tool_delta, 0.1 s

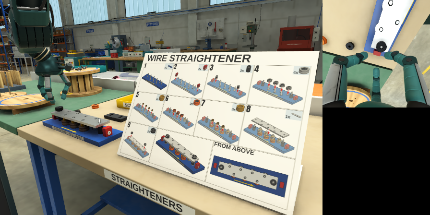R -431 192 854, -1 100 1, -75 0 -66, 47, tips 0 -32 152, 27 16 152, -27 16 152. Base. Camera 295, -1 28 96, 100 5 0

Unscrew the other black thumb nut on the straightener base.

R520499500501501543499t500500500i500500500m500500500 B500500500
